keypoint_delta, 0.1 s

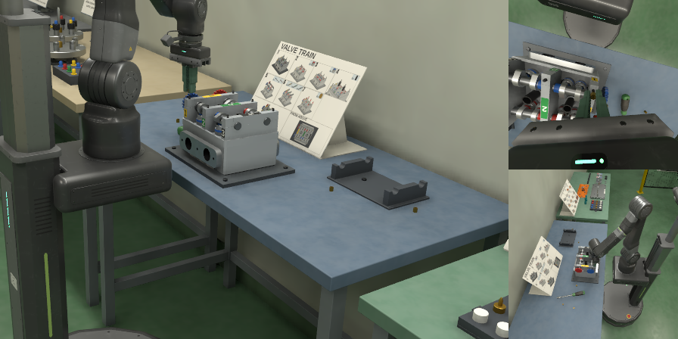R -156 493 1878, 0 100 1, -81 0 58, 9. Base. Camera 695, 2 36 93, 100 -5 0

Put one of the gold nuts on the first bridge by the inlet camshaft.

R500502500497499502504499497 B500500500
